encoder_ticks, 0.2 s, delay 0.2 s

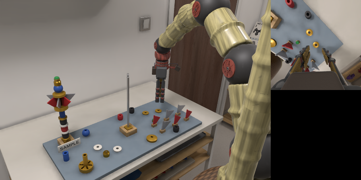R joints 18 27 22 77 0 54 -67, 656 -206 893, 0 0 -100, 75 -66 0, 49. Torso joints 134. Base. Camera -172 520 1471, 74 -51 -44, -56 -83 1
2256,2351,2296,2929,2047,2661,1284,49,134,0,0,2048

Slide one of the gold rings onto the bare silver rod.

2253,2386,2321,2927,2047,2604,1286,49,133,0,0,2048
